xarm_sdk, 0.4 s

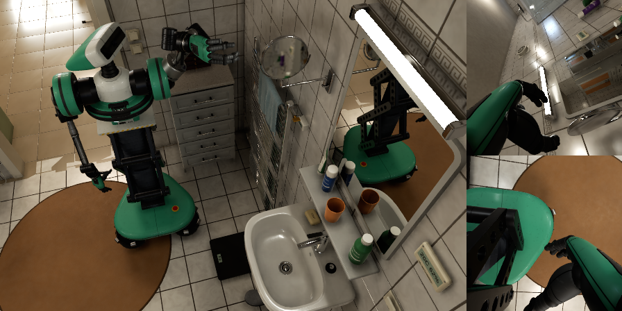R -17 -195 598, -58 45 -68, 62 -29 -73, 96, tips 15 -12 123, 21 106 124, 4 106 125, -13 107 122, -28 104 102. L 451 475 1751, 8 100 0, -98 8 -17, 60, tips 15 -9 124, 23 -84 125, 6 -84 125, -10 -40 66, -21 -39 60. Camera 1421 237 2510, -59 14 -79, 25 97 -2
right.set_servo_cartesian([-16.6, -194.9, 598.1, -133.1, -6.1, 58.2])
right.set_gripper_position(850)
right.move_thumb(14.9, -12.0, 123.1)
right.move_index(21.1, 105.6, 124.2)
right.move_middle(3.9, 106.3, 125.3)
right.move_ring(-12.6, 106.7, 121.6)
right.move_little(-28.1, 104.4, 102.2)
left.set_servo_cartesian([450.8, 474.5, 1750.6, -90.5, 80.2, -4.9])
left.set_gripper_position(530)
left.move_thumb(15.3, -9.2, 124.3)
left.move_index(23.2, -83.7, 125.1)
left.move_middle(6.3, -84.3, 125.2)
left.move_ring(-9.5, -39.8, 66.0)
left.move_little(-21.5, -39.1, 59.5)

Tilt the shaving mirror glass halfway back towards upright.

finish()
